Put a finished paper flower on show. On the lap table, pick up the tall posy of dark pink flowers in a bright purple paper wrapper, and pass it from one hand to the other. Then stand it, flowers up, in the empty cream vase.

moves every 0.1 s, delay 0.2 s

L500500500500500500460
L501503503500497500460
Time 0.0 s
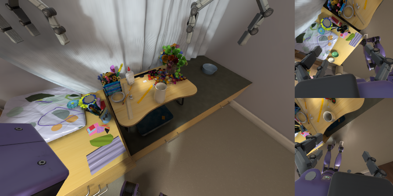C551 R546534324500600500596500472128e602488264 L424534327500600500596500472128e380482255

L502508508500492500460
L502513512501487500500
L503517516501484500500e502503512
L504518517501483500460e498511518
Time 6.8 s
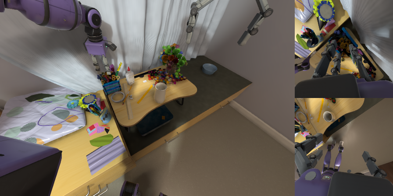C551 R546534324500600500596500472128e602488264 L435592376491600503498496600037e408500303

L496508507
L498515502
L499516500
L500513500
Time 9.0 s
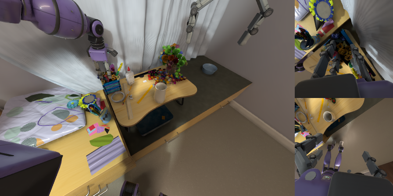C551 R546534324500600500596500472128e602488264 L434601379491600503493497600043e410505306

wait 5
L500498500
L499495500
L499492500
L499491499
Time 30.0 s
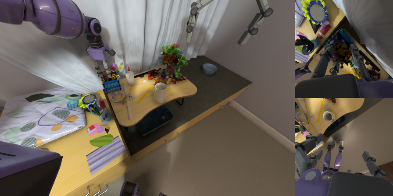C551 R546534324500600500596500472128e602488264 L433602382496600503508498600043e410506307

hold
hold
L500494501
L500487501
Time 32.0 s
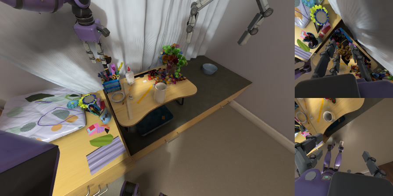C551 R546534324500600500596500472128e602488264 L434572377494598517509484598043e400496296

L521487460498501500500
L524499455494502499500
L525503453492502499500
L525503452492502499500e495503497
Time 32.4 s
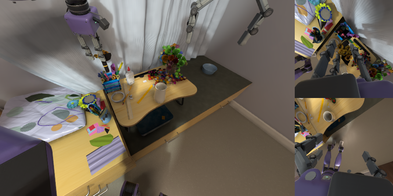C551 R546534324500600500596500472128e602488264 L442562362493598521511480597043e391494287

L526504452492502498500
L524511454492501498500
L523520458492501498500
L518531466494502499500
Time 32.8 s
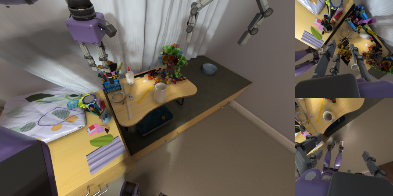C551 R546534324500600500596500472128e602488264 L453563342495599511513489599043e388495285

L512543476496501499500
L506550487497500499500
L502552495
L500548499
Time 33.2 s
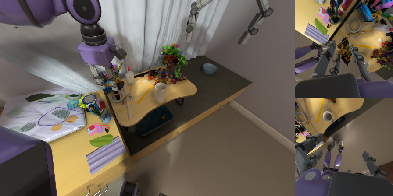C551 R546534324500600500596500472128e602488264 L459578329496600505514496599043e390494286

L500540500e509506512
L500531499
L500523500
L500514500
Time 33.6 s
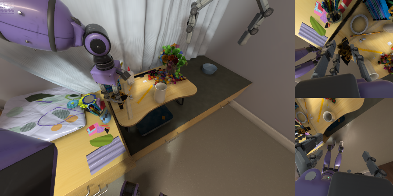C551 R546534324500600500596500472128e602488264 L459597328497600503514497599043e395495292

L500506500
hold
hold
L500500500500500500511
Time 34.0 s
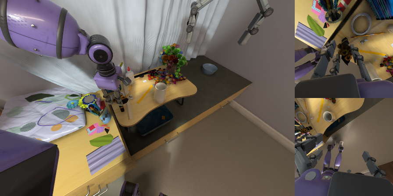C551 R546534324500600500596500472128e602488264 L460602328497600503514497599043e397496294

hold
hold
hold
hold
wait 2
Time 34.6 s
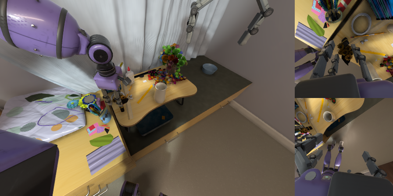C551 R546534324500600500596500472128e602488264 L460602328497600503514497599053e397496294

hold
R498502500498503503460 L499493500
R496504500496506506460 L499485500
R495505500495509509460 L500476500
R494506499494511511500 L500469501500500499500
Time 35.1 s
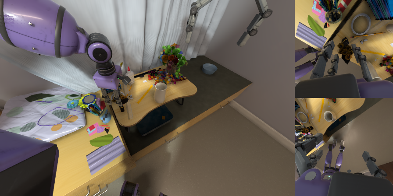C551 R546534324497600498595502469128e602488264 L459600328497600504514497599054e397496294

R494507499493511512500 L497466507500497495500
R493507500493511512460 L493468514500494491500
R492507500492511511460 L489480520501491488500
R493506500492511511460 L488493523501490486478
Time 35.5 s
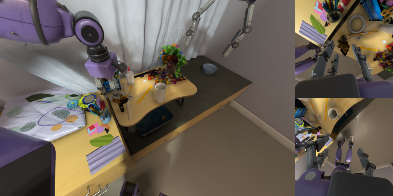C551 R543537324480598491588514454090e605492264 L458587330502600504511496599054e390497288

R494507500493512512460 L487500524501489485500
R494507500493512512460e509508494 L487500523501489485500
R493506499493511511460 L487499523502490486500
R493506499493511511469 L487499524502490485500
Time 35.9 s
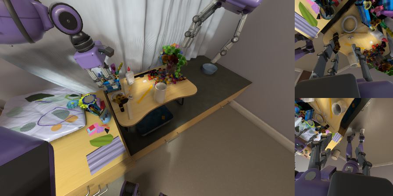C551 R540540324461591485575522437077e608497263 L453583340523597507495494600052e378506281

R493507500493511512500 L488499524502489485500
R494506500493511512500 L488499523502489485500
R494506500493512512500 L488499523502490485500
R493506500493512512500 L487499523502490485500e493510492
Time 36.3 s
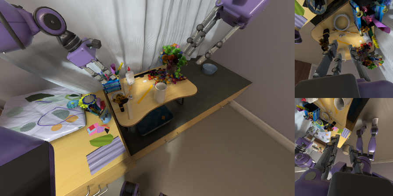C551 R537543324444581484559526424038e612501261 L448583350542589514478495597032e371515276

R493506500493511512500 L487498524502489485500
R494506500493511511500 L487499524502489485500
R494507501493512511500 L487499523501490485500
R494506500493512512500 L487499523501490485500
